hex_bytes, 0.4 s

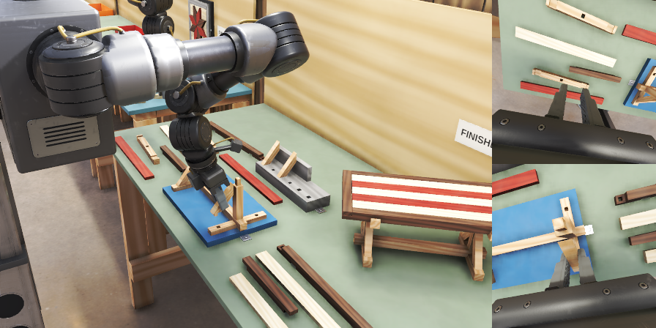R -54 616 993, 30 94 17, 49 0 -87, 15. L -258 506 1471, 1 100 0, 50 0 -86, 24. Base. Camera 714, 0 46 89, 100 -1 0

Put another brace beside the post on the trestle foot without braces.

7C48028A6800800800FF7800800800800800800C8C800800800
